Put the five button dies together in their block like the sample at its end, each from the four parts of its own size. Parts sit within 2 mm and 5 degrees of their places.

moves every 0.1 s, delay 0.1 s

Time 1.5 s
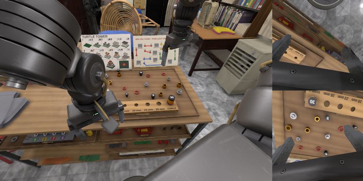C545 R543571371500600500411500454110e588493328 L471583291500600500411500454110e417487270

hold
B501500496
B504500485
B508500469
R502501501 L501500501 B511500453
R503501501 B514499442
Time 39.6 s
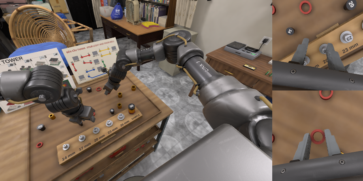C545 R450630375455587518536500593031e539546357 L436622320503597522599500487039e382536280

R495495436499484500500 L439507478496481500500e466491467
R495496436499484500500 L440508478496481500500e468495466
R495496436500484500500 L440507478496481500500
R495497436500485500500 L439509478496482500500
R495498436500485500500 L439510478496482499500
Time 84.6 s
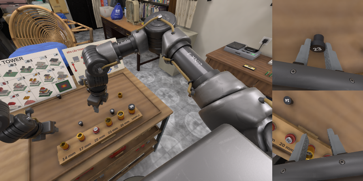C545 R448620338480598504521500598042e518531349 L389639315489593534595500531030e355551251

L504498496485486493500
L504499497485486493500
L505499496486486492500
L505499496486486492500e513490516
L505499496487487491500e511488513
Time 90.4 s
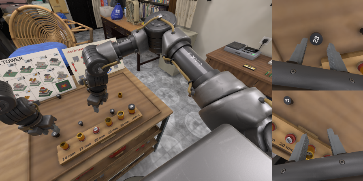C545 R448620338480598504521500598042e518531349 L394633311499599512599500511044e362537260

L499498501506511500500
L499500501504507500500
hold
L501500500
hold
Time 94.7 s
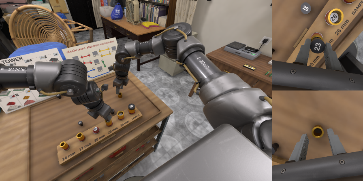C545 R470632381481598508538500592042e537540356 L461620324512598518584500445030e402529289

hold
R500506500 L500502500
R499512499 L500504500
R499518499 L500506500
R499518500 L500506500
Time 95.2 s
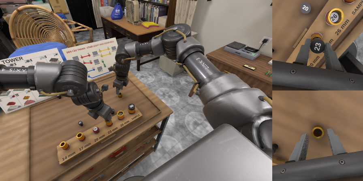C545 R470634381481598508538500592042e536542356 L461621324512598518584500446030e402530289

R500517500 L500509500
R500514499 L500511499
R500509500 L500510499
R500505500 L500508499
L500505500
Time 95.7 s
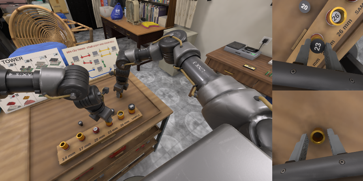C545 R470641381481598508538500592042e535547356 L461626324512598518584500446030e402533290

hold
hold
hold
R500500500500500500460 L500501500500500501511
R500500500500500500460
R500500500500500500460
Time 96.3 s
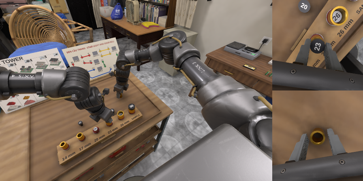C545 R470642381481598508538500592042e535547356 L461627324512598518584500446030e402534290

R500500500500500500462
hold
hold
L500498500
R500496500 L499492500
R499491498 L496486502500499499500
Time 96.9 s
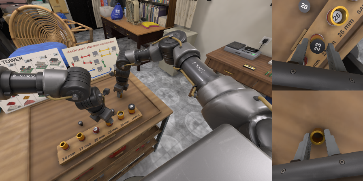C545 R470642381481598508538500592029e535547356 L461627324511598518584501446041e402534290

R497483490500499500500 L483482509501497498500
R493479480500497500500 L467483518503495498496e476488486
R488478468500495500500 L453487525504493498500
R485481459499494500500 L446492529505492498500
R484484454499493500500 L443497531505491497500
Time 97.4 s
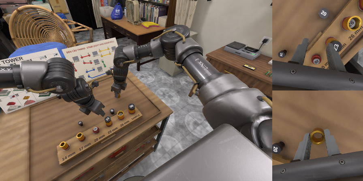C545 R467634372480598508534500594029e535542356 L448620332512597522588500452037e394529286

R484487453500492500500e488488496 L442500532506491497500
R484489453500492500500e485488495 L443503532506491497500
R483491452500492500500e482489494 L443503532507491498500
R483492453499493500500 L444504531507491498500
R483493452499493500500 L443505531507490498500
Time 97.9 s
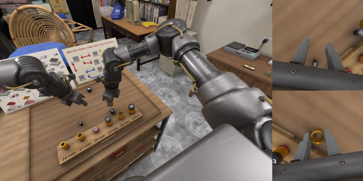C545 R459629350480598505523500597029e530537354 L422620347513594533594500465037e380534278

R483493452500493500500 L442506532507490498500
R483495452500492500500 L443506532507490499500
R483496452500493500500 L443507531507491499500
R484497453500493500500 L444508531507491499500
R485498456500494500500 L443510531507491499500
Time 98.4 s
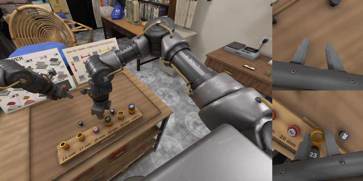C545 R451626330479598503512500599029e518535350 L397623361510590543598500478037e374541274

R487500463499495500500 L444510531506491500500
R492503475499497500500 L447511530506492500500
R496504486499498500500 L453512528505493500500
R499503495500499500500 L465513521504494500500
L479510514503496500500
